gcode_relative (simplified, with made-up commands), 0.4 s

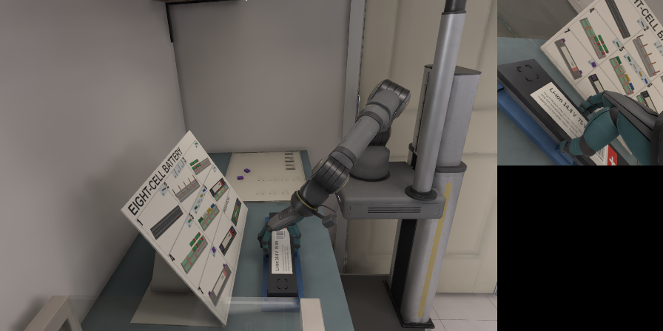R 374 457 898, 0 -3 -100, 100 2 0, 53, tips 13 7 104, 18 72 105, 3 72 105. Base. Camera 373 1068 1389, 10 -91 -41, -100 -8 -6

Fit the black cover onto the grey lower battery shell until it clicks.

G91 G1 X-0.5 Y-0.6 Z-1.8 A0.0 B0.0 C0.0 S37.7
